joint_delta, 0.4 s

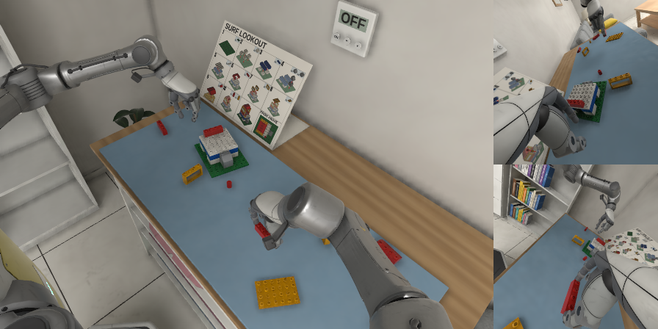R joints 87 79 -105 110 -52 32 127, 523 -207 913, 0 0 -100, 28 96 0, 38, tips 12 13 134, 17 86 135, 7 49 68, -11 47 60. L joints 54 57 -41 91 95 -70 -32, 693 261 905, -1 -1 -100, -36 93 -1, 16, tips 15 -28 134, 16 -73 136, 7 -47 80, -11 -43 71. Torso joints 660. Base. Camera 182 -453 1585, 51 46 -73, 66 -75 0

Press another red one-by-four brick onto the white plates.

R561358492410497480610485t502533494i503468493m500499500r500499500 L434563502592393585711499t500500500i500500500m500500500r500500500 B500500500
